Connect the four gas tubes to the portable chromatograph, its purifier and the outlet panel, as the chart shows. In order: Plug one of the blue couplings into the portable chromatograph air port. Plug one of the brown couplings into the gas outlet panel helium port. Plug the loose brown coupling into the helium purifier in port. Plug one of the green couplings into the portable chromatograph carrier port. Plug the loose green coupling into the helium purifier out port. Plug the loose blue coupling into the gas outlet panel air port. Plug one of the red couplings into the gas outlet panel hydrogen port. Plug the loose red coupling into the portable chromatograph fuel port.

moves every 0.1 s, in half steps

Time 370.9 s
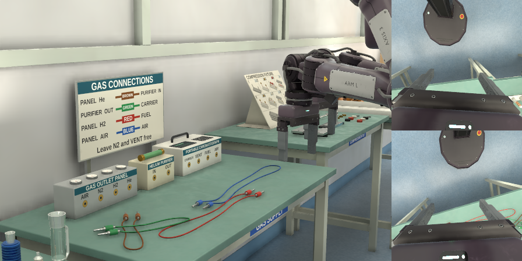C510 R589575653500600500429500430110e672540621 L562577591500600500429500430110e604529510

R502498498 L502500498
B502498501
B506494502
B512489504
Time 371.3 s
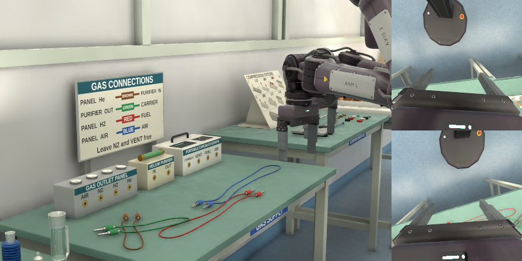C510 R589575654500600500429500429110e672540622 L562577591500600500429500429110e604529512

B519484507
B525478509
B530473511
B535468513
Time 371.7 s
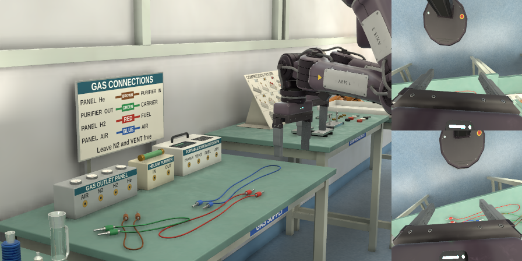C510 R586575666500600500431500428110e670540637 L561577603500600500431500428110e604529525

L502498502 B540465515
B544461516
B546459517
B549457518
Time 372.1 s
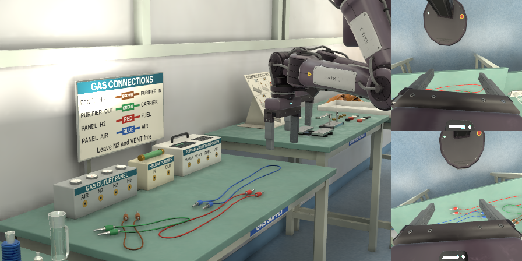C510 R579575692500600500435500424110e665540664 L558577628500600500435500424110e605529549

B551455518
B552454519
R502500500 B552454519
B552454519
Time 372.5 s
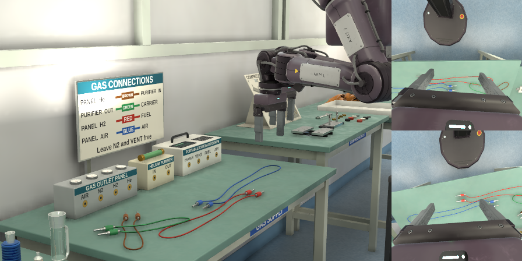C510 R570575720500600500440500420110e657540695 L552577654500600500440500420110e605529577

B550455519
B548457518
B545460516
B542463515
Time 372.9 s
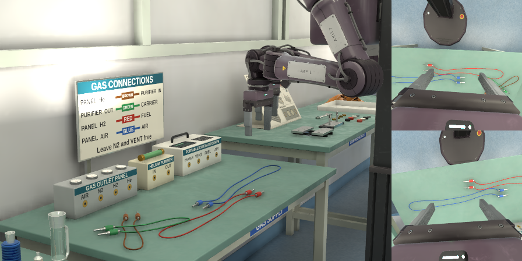C510 R561575744500600500444500417110e649540725 L546577678500600500444500417110e603529604

B538466514
B534470513
B528475511
B523480508
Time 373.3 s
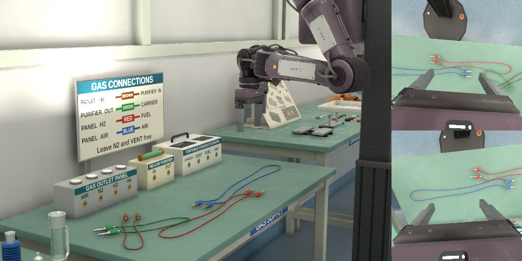C510 R554576759500600500447500415110e642540745 L542577692500600500447500415110e600529622

B517485506
B511491504
B504496502
hold
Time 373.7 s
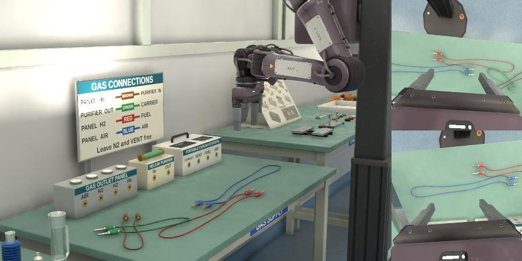C510 R551576764500600500448500415110e639540752 L540577697500600500448500415110e599529629

hold
hold
hold
hold
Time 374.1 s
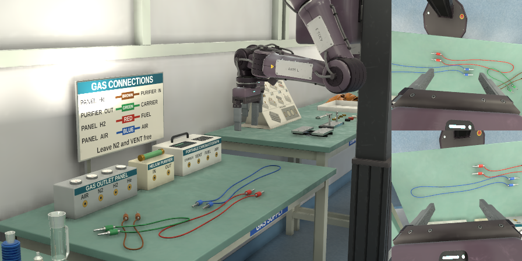C510 R551575763500600500448500415110e639540752 L540577697500600500448500415110e599529629

hold
hold
hold
hold
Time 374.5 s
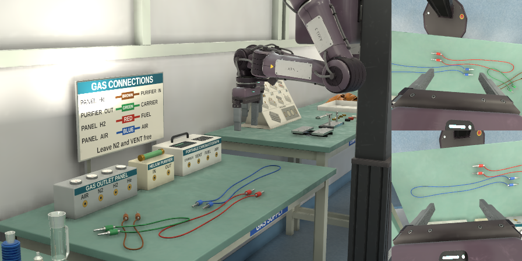C510 R551575764500600500448500415110e639540752 L540577697500600500448500415110e599529629

hold
L500500502500502500500
L494500507502506502500
L489500514503512507500
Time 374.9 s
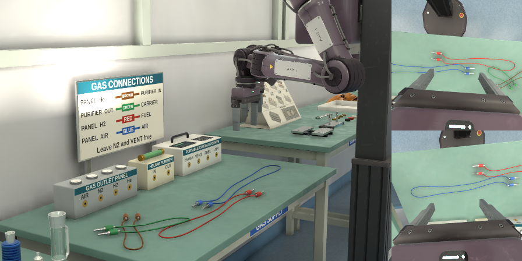C510 R551575764500600500448500415110e639540752 L539577698499600501445500416110e599529629

L483500521504518511500
L475498529505524513500
L467498536505532515500e458512497
L462498543506538520500e448512497
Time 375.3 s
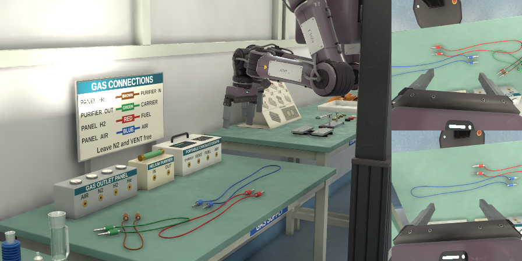C510 R551575764500600500448500415110e639539752 L533577705489599505429496430110e591531628

L457498546505544522500e442512495
L454496551505550526500
L451494555502554529500
L447494556499560531500
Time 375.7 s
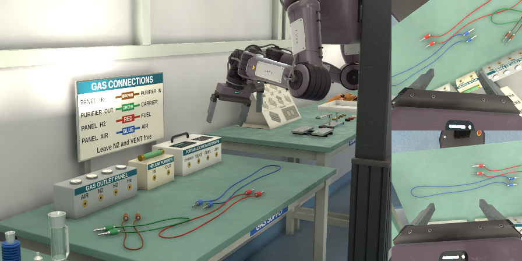C510 R551575764500600500448500415110e639540752 L522576717473595515410480462110e576533627

L445494553497564532500
L442494551495566534500
L437496545490568537500e411480493
L433496536485570538500e411472493
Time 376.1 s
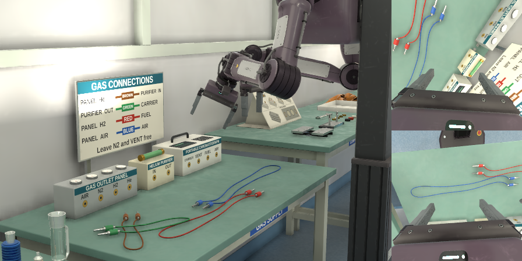C510 R551575764500600500448500415110e639539752 L508576728459588526411455511110e556531626

L427496525481570539500
L417498512477570538500
L410498498473568537500e413446487
L402496480469564538500e414434483
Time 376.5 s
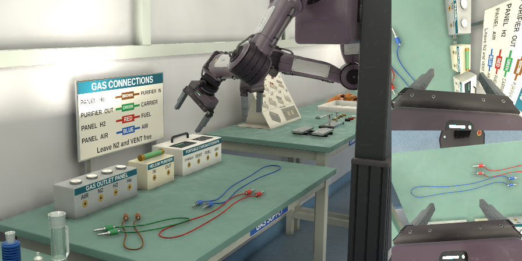C510 R551575764500600500448500415110e639539752 L488575729451580534446441560110e536521624

L395492464465560535500e422426481
L395490454462560533500e434424483
L407492451459564528500e444426485
L428498453458568521500e456432488
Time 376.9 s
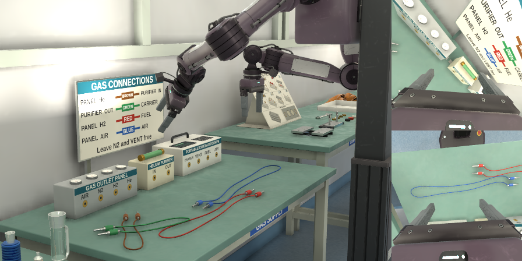C510 R551575763500600500448500415110e639540752 L466574720449578535496457590110e521505620

L446504455459572518500e463436492
L458506450462574514500e469438493
L462504438463572510500e475442492
L465500429466568507500e481446492
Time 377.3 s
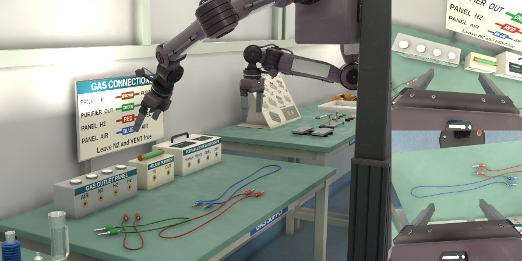C510 R551575764500600500448500415110e639540752 L456576708461584537550485586110e514491618

L468494421470562504500e488450489
L472488414475556503500e492452488
L474482412479552502500e497454487
L479478411484548500500e499458487
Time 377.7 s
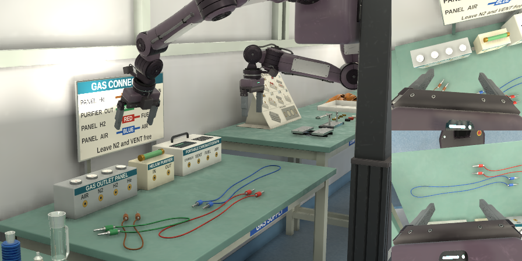C510 R551575763500600500448500415110e639539752 L449573688475590535581500559110e513480614

L484474415488542499500e501464488
L490472418490536498500e505468487
L496470425494534499500e503472488
L499472432498530498500e507478489
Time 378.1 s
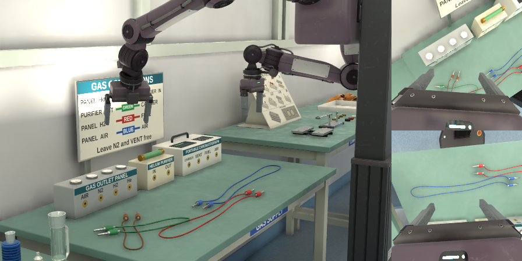C510 R551575763500600500448500415110e639540752 L447568673484592535593502537110e515472610

L501472439500524498500e508480490
L504474446502520498500e504482491
L506476454504518499500
L506478462504516501500
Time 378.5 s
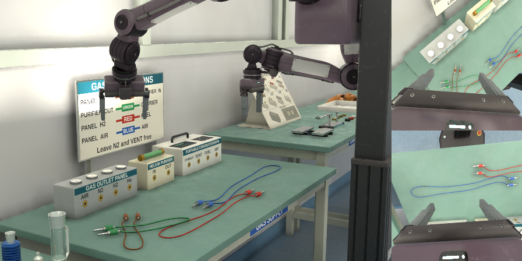C510 R551575763500600500448500415110e639539752 L447562659492592540598500519110e517468607

L507482471502512500500
L507486479502508500500
L507490485502506498500
L504492491502504500500
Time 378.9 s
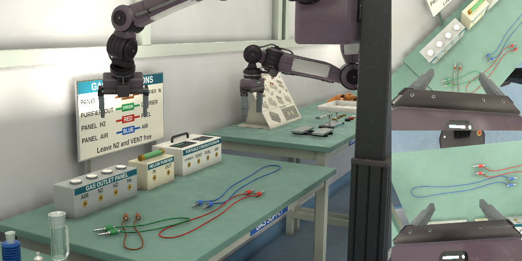C510 R551575763500600500448500415110e639540752 L447560655495591542599500513110e519467605

hold
L504496501500500500500
hold
hold
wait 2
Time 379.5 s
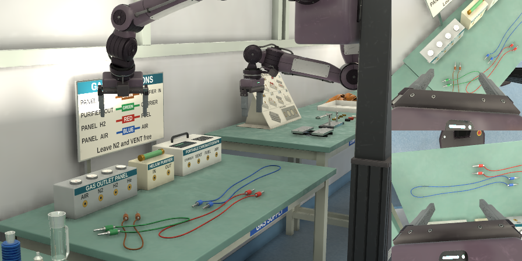C510 R551575763500600500448500415110e639540752 L447559655495591542599500513110e519467605

hold
L506496501
hold
hold
L504498501
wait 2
R496496499502498502500
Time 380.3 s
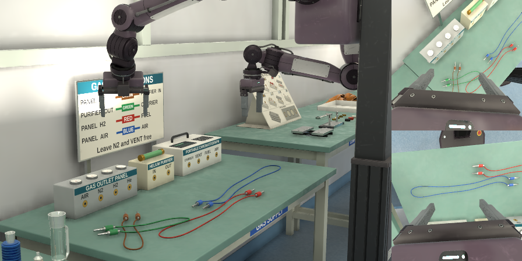C510 R551575763500600500448500415110e639540752 L448559655495591542599500513110e519467605

R482492496503492507500
R465486490504484511500
R448478484505478515500
R433468477508472520500
